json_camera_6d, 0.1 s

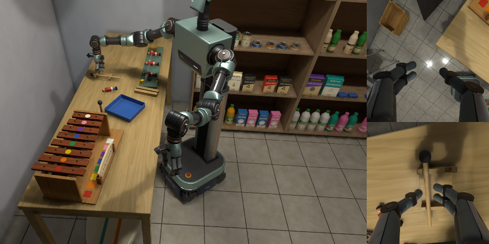R -623 -384 2143, -4 74 67, 15 -66 74, 21, tips 0 -19 146, 12 19 147, -12 19 147. L -60 196 1197, -15 84 51, -52 -51 69, 46, tips 0 32 145, 12 -31 146, -12 -31 146. Base. Camera 1260, 5 -74 -67
{"right": {"position": [-0.623, -0.384, 2.143], "rotation": [-0.988, -0.131, 0.079, 0.146, -0.659, 0.738], "gripper": 0.021, "thumb": [0.000, -0.019, 0.146], "index": [0.012, 0.019, 0.147], "middle": [-0.012, 0.019, 0.147]}, "left": {"position": [-0.060, 0.196, 1.197], "rotation": [-0.843, 0.161, -0.513, -0.517, -0.511, 0.687], "gripper": 0.046, "thumb": [0.000, 0.032, 0.145], "index": [0.012, -0.031, 0.146], "middle": [-0.012, -0.031, 0.146]}, "base": [0.000, 0.000, 0.000]}

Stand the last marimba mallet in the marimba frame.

{"right": {"position": [-0.623, -0.382, 2.144], "rotation": [-0.989, -0.130, 0.074, 0.142, -0.663, 0.735], "gripper": 0.021, "thumb": [0.000, -0.019, 0.146], "index": [0.012, 0.018, 0.147], "middle": [-0.012, 0.019, 0.147]}, "left": {"position": [-0.060, 0.196, 1.196], "rotation": [-0.843, 0.161, -0.514, -0.516, -0.511, 0.688], "gripper": 0.045, "thumb": [0.000, 0.031, 0.145], "index": [0.012, -0.030, 0.146], "middle": [-0.012, -0.031, 0.146]}, "base": [0.000, 0.000, 0.000]}
